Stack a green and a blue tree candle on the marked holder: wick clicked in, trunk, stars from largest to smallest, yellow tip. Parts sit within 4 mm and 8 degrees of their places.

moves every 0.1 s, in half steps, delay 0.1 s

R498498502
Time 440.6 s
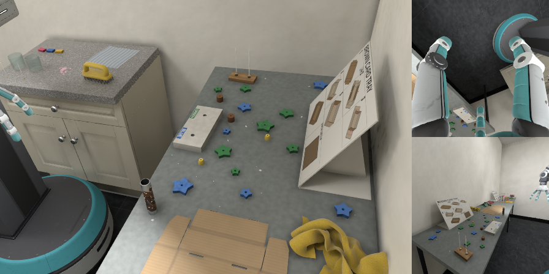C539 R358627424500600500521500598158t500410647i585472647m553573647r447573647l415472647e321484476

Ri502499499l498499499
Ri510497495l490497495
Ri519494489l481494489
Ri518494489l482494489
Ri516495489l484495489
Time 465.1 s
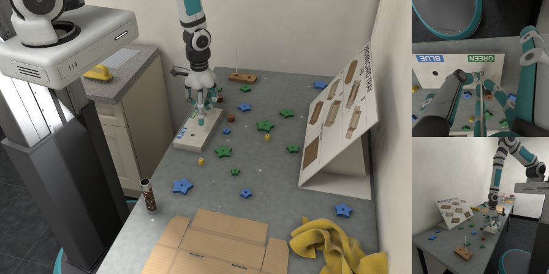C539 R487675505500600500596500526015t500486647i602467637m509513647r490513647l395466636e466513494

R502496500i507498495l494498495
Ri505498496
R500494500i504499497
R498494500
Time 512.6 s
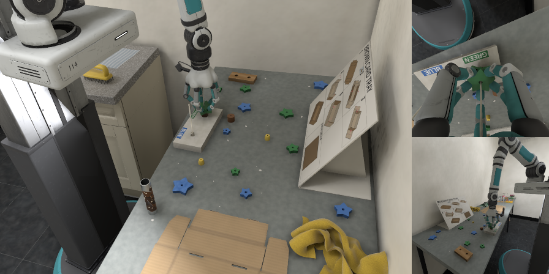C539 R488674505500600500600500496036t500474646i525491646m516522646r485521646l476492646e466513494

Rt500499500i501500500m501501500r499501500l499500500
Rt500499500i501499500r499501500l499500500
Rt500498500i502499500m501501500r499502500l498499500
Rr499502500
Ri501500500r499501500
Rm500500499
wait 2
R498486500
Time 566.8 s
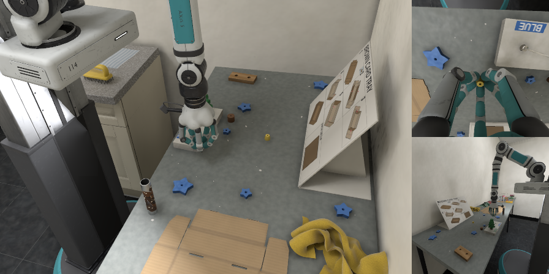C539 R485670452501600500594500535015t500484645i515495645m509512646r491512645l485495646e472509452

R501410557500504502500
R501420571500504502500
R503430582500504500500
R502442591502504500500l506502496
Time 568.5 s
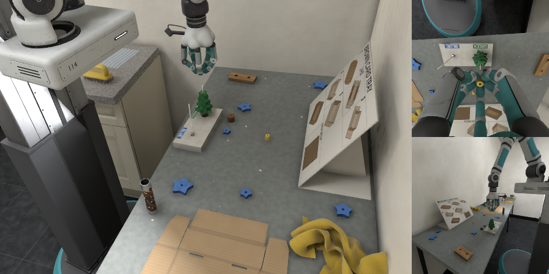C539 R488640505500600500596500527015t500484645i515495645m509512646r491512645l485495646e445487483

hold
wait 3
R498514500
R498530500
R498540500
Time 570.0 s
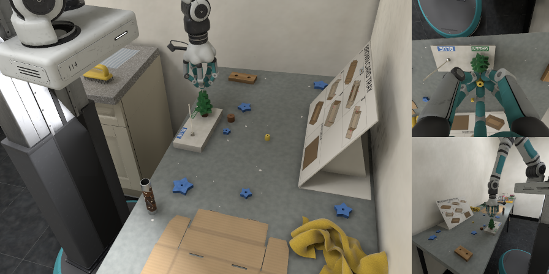C539 R488652505500600500596500527015t500484645i515495645m509512646r491513645l485495645e454495488

hold
R496512499
R496524499
R498526498
R500518498t500502499i496501498m498496498r501498499l505501498
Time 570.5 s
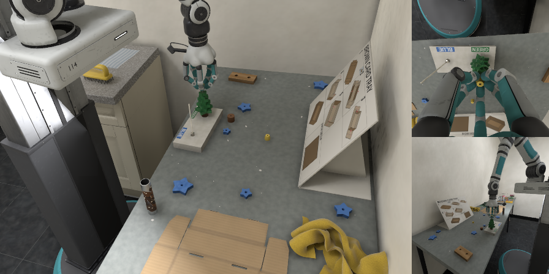C539 R488656505500600500596500527015t500484645i515495645m509512646r491513645l485495645e456498489

R496510497t500501499i499500499m499499499r500499499l502500499
Rt500499500i501500500m500501500r500501500l499500500
Rr500501500
R498498500t500499500i501500500m501501500r499501500l499500500
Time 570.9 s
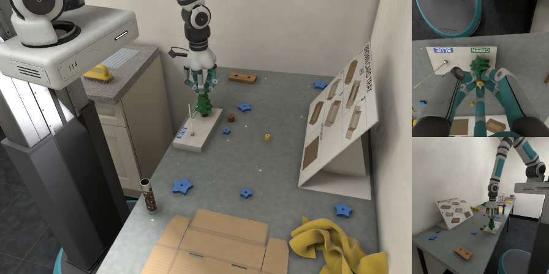C539 R488658505500600500596500527016t500484645i515495646m509513646r490513645l485495646e457499489

Rt500499500r499501500
hold
hold
R498484498t500499500i501499500m501501500r499501500l499500500
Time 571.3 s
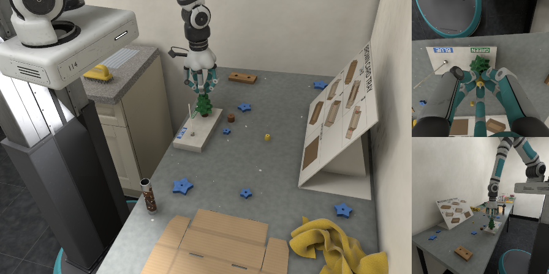C539 R488658505500600500596500527019t500482645i516495646m510514646r490514645l484495646e457499489

R498468498500502500500t500495500i505498500m504505500r497504500l495498500
R498452500500508500500t500494501i507498501m504506501r496505501l493498501
R502444500500516500500t500494501
R512446498500522500500i504499501m502503501r498503501
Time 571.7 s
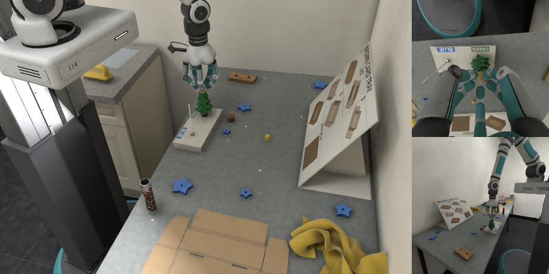C539 R488651505500600500597500523029t500477646i521493646m513518646r487518646l479493646e451493486

R525460496500528500500l498499500
R541488494500534500500m501501500
R552512494500536500500
R552530494500536502500r499501500
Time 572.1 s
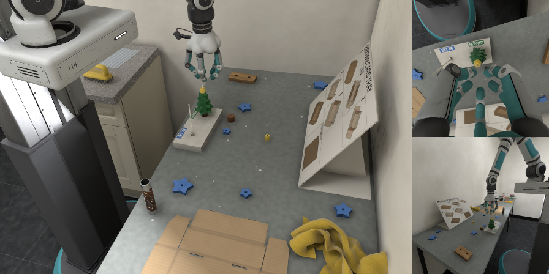C539 R495645505500600500600500501033t500475646i523492647m515520647r486520646l477492646e453493484

R548538493500538500500
R541544494498538500500
R535548495500536498500
R529552496500536498500
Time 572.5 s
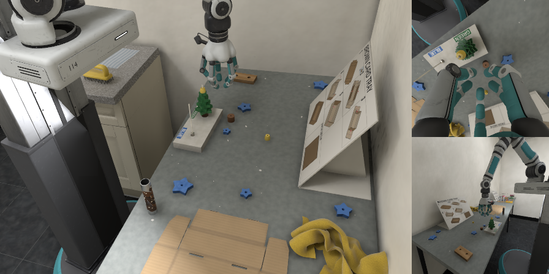C539 R504653504499600500597501477034t500475646i524492647m515520647r485520646l476492646e460500485

R523554496500538498500
R517556497500538498500
R511558498500536500500
R506550499500528500500
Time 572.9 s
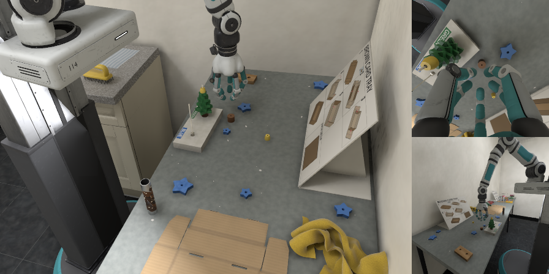C539 R510666503499600500585500448034t500475646i524492647m515520647r485521646l476492646e469513487

R502538498500520498500
R498522500500510498500
R496512499
hold
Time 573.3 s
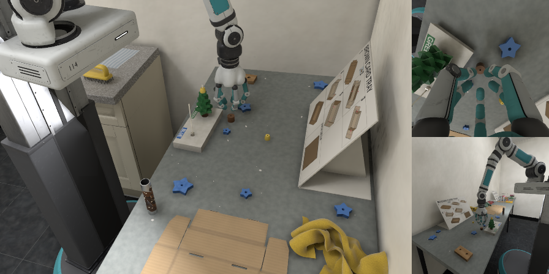C539 R511674503499600500578500437034t500475646i524492647m515520647r485521646l476492646e472518488

hold
hold
hold
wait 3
R496512499
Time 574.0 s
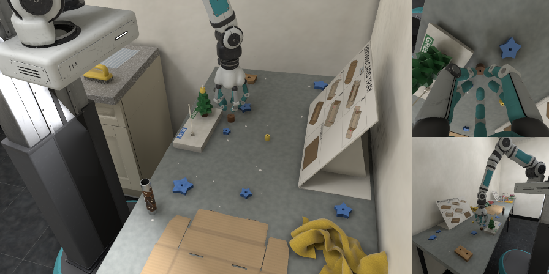C539 R511674503500600500578500438034t500475646i524492647m515520647r485521646l476492646e472518488

R496530499
R496542499
R498544500
R498536500
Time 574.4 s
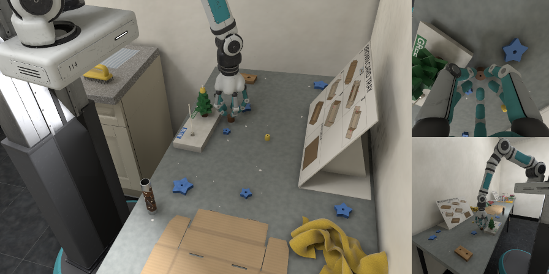C539 R511681503499600500578500438034t500475646i524492647m515520647r485521646l476492646e474523489

R498522500t500501500i498501500m499499500r501499500l501501500
R498510500t500504500i495502500m497496500r503497500l504502500
hold
Rt500504500i496501500m497496500r503496500l505501500
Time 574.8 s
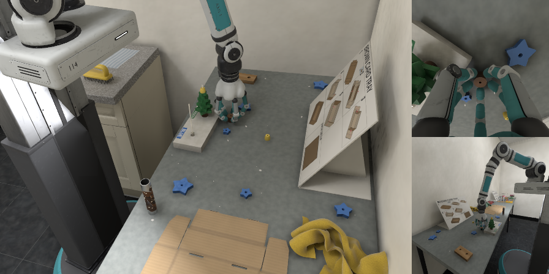C539 R511686503500600500578500438029t500478646i520494647m513518647r487519646l479493647e476528489

Rt500501500m499499500r500499500l501500500
Rt500503498i494502497m496495497r503495497l505502497
Rt500505498i492503496m495494496r504494497l507502496
Rr504494497l507502496
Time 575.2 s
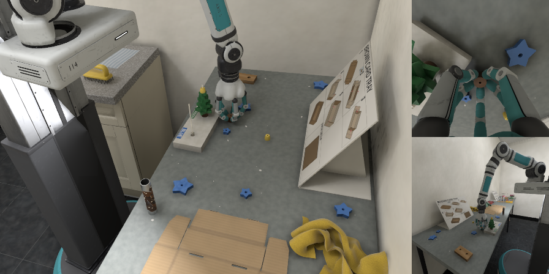C539 R511686503500600500578500438023t500481645i518494646m511515646r488516645l481494646e476528489

R496486497
R496470497500496500500
R496448497500486500500
R494430497500474500500
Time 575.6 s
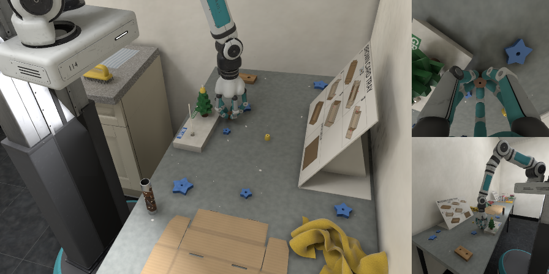C539 R511680503500600500581500441022t500481646i517495646m511515646r488516646l482494646e474523489

R491418494500468500500
R483414489500464500500
R478414484500464500500
R471416479500464500500
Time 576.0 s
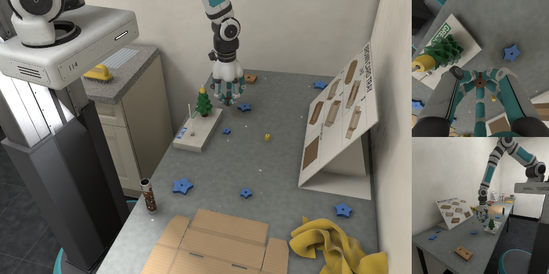C539 R508663501500600500593500464022t500481646i517495646m511515646r488516646l482494646e466508485

R464422474500464500500
R456430469500464500500
R447438461500464502500
R442446456500464502500
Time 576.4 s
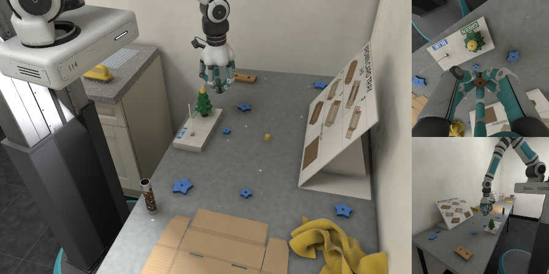C539 R501649495501600500599500487022t500481646i517495646m511515646r488516646l482494646e458497481

R436456454500464500500
R433464451498464500500i493501496m497494497r504496497l506503497
R433474451498466500500
R438482456500470502500
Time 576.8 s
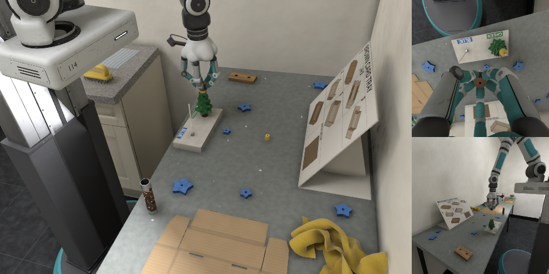C539 R487640486501600500599499514022t500481646i517494646m511515646r489516645l481494646e447486474

R453490464500480502500
R468494475500490500500
R478496484500496500500
R487496492
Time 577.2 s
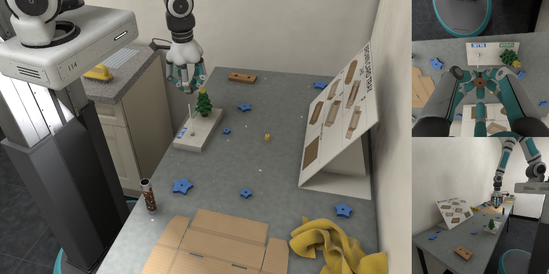C539 R478638479500600500596500526022t500481646i517494646m511515646r489516645l481494646e441482470

Rt500504498i494503497m496496497l506502498
R496500497
hold
hold
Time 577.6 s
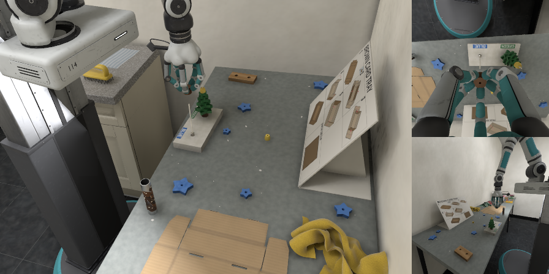C539 R478638478500600500596500526022t500481646i517495646m511515646r489516645l482494646e440481469

hold
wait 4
R498516500
R498534500
R498542498
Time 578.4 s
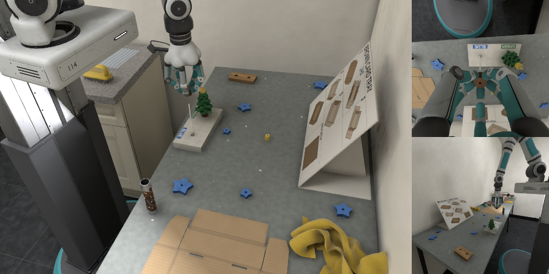C539 R477642478500600500596500526022t500481646i518495646m511515646r489516645l482494646e444483470

R498538498
R498528498
R498520500
R498520500
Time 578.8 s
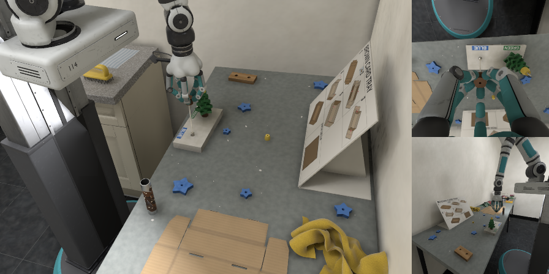C539 R478649478500600500596500526022t500481646i518495646m511515646r489516645l482494646e450487471

R498526500
R498542500i494502498m496495498r503495498l507502497
R498556500
R498564498
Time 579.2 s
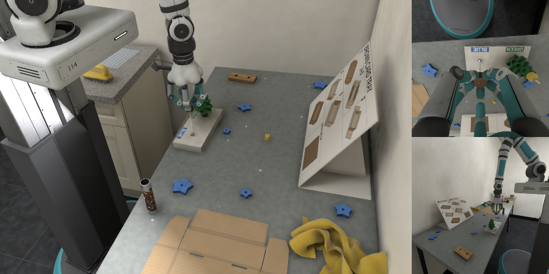C539 R478656478500600500596500526022t500481646i518495646m511515646r489516646l482494646e456492473

R496564497
R496564499
R498560500
R498548500
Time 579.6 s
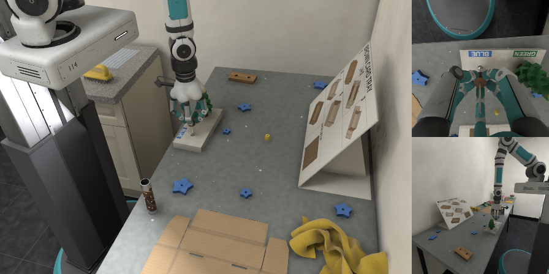C539 R478671478500600500596500526022t500481646i518495646m511515646r488516646l482494646e467505476

R496532497t500503499i495502498m497496498r503496498l505502498
R496516499t500501499i498501499m499499499r501499499l502501499
Rt500499500i501500500m500501500r500501500l499500500
hold
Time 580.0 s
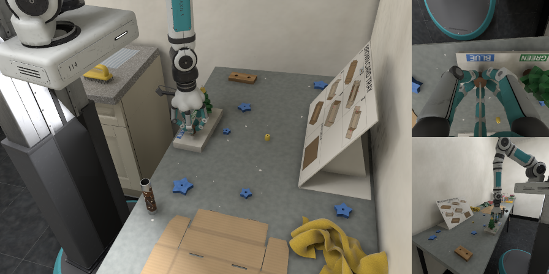C539 R477677478500600500596500527023t500481646i518495647m511516646r488516646l481494646e472512477

Rt500499500m501501500r499501500
Rt500499500i501499500l499500500
Rt500497500i503499500m502502500r498502500l497499500
Rt500498500
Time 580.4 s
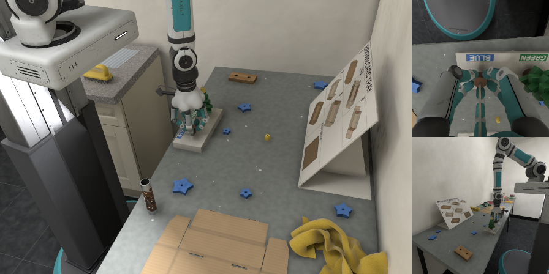C539 R477677478500600500596500526026t500479646i519494647m512517647r487518646l480494647e472512477

Rt500498500i503499500m502502500r499501500
hold
Rt500499500i502499500m501501500r500501500
Rt500499501
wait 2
R498484498t500496500i503499500m502503500r497503500l496498500
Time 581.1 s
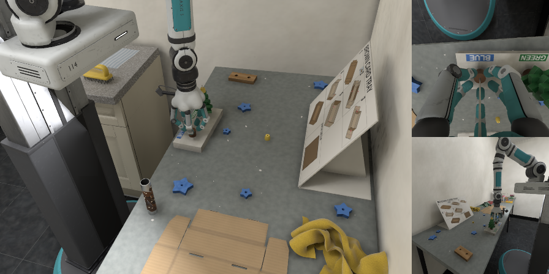C539 R477677478500600500596500526032t500476647i523493647m514519647r486520646l477493647e472512477

R498466500t500493500i507498500m504506500r495506500l493497500
R498440500t500490500i509497500m506508500r494508501l490497500
R496420499i508497500m505507500
R498406500r497504500
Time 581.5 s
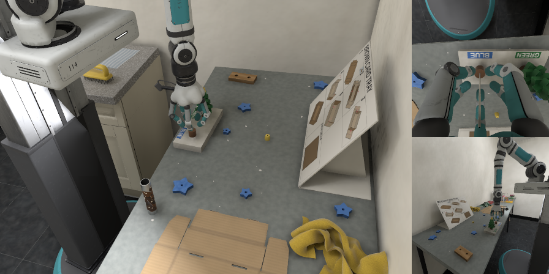C539 R478668478500600500596500526047t500468647i530490647m518525646r481526647l470490646e464501475

R496406497t500498500l498499500
R497424491
R495446483500504502500
R494476459500508502500
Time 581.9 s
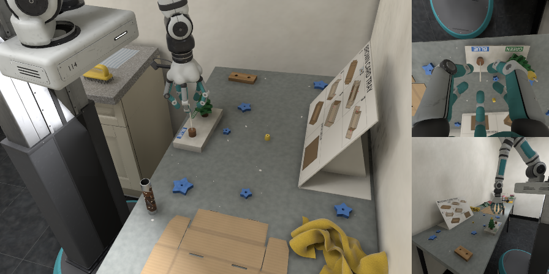C539 R477650477500600500597500526054t500465647i533489647m521528647r480528646l467489647e451488471

R490502434500510500500
R489528413500510500500
R487544403498512500500
R485554400498514500500
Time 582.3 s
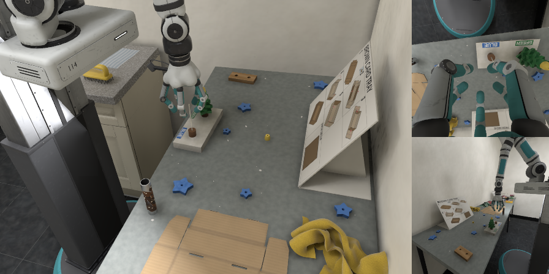C539 R476651465500600500598500520054t500465647i533489647m521528647r479528646l467489647e453489463

R485556402500514500500
R486558407500514500500
R488556409500514498500
R491554416500512498500
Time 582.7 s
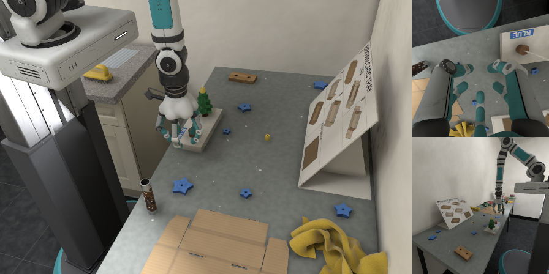C539 R473665442499600500600501508054t500465647i533489647m521528647r479528646l467489647e464502442

R492550422498512500500
R494540438498508500500
R495528457498506500500
R496516475
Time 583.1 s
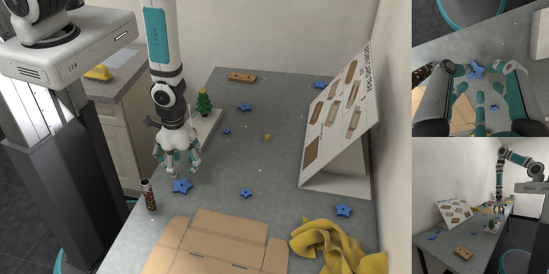C539 R471675427500600500600500501054t500465647i533489647m521528647r479528646l467489647e466511428

R496508487
hold
R498500498
R498500500
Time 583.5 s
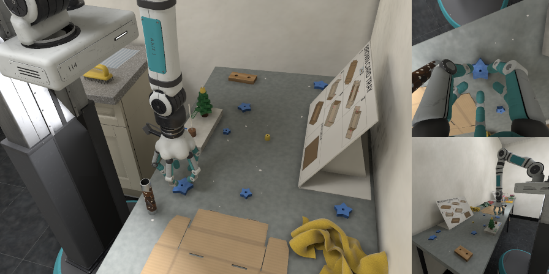C539 R471677425500600500600500500054t500465647i533489647m521528647r479528646l467489647e466512427

hold
hold
hold
R498514500
R498530500500498500500
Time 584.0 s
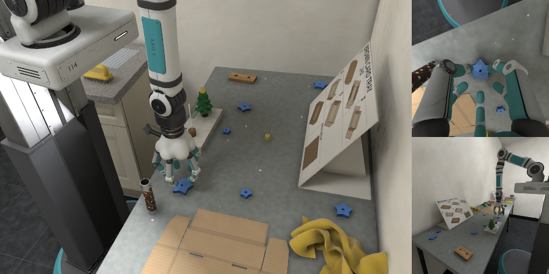C539 R471677425500600500600500500054t500465647i533489647m521528647r479528646l467489647e467513427

R496544499
R496546499
R498536500
R498522500t500502500i498501500m499499500r501499500l501501500
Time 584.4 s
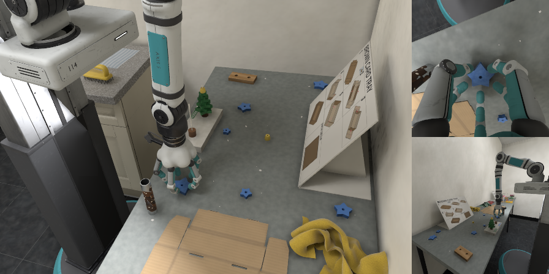C539 R471685425499600500600501501054t500465647i533489647m521528647r479528646l467489647e470521425

R498510500t500506500i495502500m497496500r503497500l505502500
R498504500
Rt500506500i495502500m497496500r502496500l505501500
Rt500504500i495502500m497496500r502496500l505501500
